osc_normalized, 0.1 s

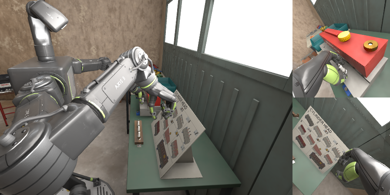R 412 -326 1136, -1 0 -100, 100 1 -1, 25, tips 15 27 124, 24 67 126, 6 67 125, -10 40 66, -21 39 60. L 536 235 922, 26 -7 -96, -58 -81 -10, 31, tips 16 -24 124, 24 -70 125, 6 -70 125, -10 -40 64, -21 -39 58. Base. Camera 204 -732 1403, 32 86 -40, 94 -34 3

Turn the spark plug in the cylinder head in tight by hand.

[0.002, -0.001, -0.001, 0.000, 0.000, 0.000, 0.48, 0.000, 0.000, 0.000, 0.000, 0.000, 0.000, 0.000, 0.000, 0.000, 0.000, 0.000, 0.000, 0.000, 0.000, 0.000, 0.000, 0.000, 0.000, -0.062, 0.017, 0.242, 0.36, 0.000, 0.000, 0.000, 0.000, 0.000, 0.000, 0.000, 0.000, 0.000, 0.000, -0.001, 0.007, -0.002, 0.000, 0.009, 0.000, 0.000, 0.000]
